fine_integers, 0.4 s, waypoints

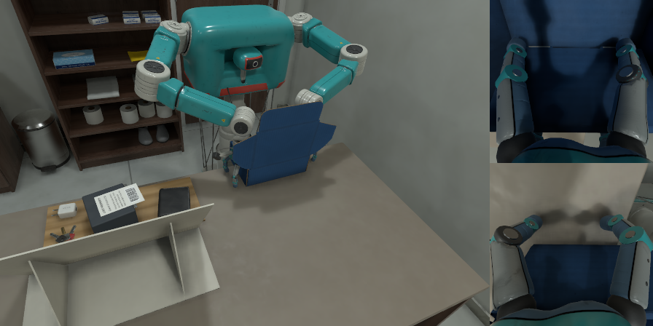R 505 -169 833, 0 4 -100, -71 70 3, 95, tips 0 -55 123, 54 0 123, 0 53 123, -55 0 123. L 486 59 847, 0 0 -100, -70 -71 0, 121, tips 0 74 123, 75 0 123, 0 -61 123, -61 0 123. Base. Camera 1187 -490 1531, -68 33 -65, 39 92 6
50536,-16911,83332,-12107,28827,557,9458,0,-5474,12339,5376,0,12284,0,5324,12306,-5506,0,12317,48609,5934,84671,29027,-11958,85,12141,0,7428,12294,7480,0,12287,0,-6053,12329,-6062,0,12339,0,0,0

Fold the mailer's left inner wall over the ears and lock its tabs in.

50247,-17193,81777,-12131,28982,71,10563,0,-5471,12338,5204,0,12345,0,6424,12306,-5452,0,12386,49023,5949,83975,29053,-11944,33,11356,0,7319,12345,7254,0,12341,0,-5338,12322,-5413,0,12331,-6,1,2
